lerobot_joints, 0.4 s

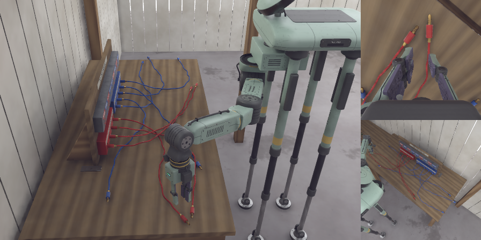R joints -79 99 88 43 -92 -98 -85, 588 589 60, -3 4 -100, 85 52 0, 30. Torso joints 577. Base. Camera 645 1427 938, -5 -83 -56, -100 5 1
{"j1.pos": -79.4, "j2.pos": 99.0, "j3.pos": 87.7, "j4.pos": 43.2, "j5.pos": -91.6, "j6.pos": -98.0, "j7.pos": -85.2, "grip.pos": 25, "t1.pos": 576.8, "forward.pos": 0.0, "left.pos": 0.0, "turn_left.pos": 0.0}

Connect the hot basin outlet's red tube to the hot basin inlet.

{"j1.pos": -79.0, "j2.pos": 98.8, "j3.pos": 87.7, "j4.pos": 41.5, "j5.pos": -91.2, "j6.pos": -98.0, "j7.pos": -85.4, "grip.pos": 25, "t1.pos": 576.8, "forward.pos": -0.1, "left.pos": 0.0, "turn_left.pos": 0.0}
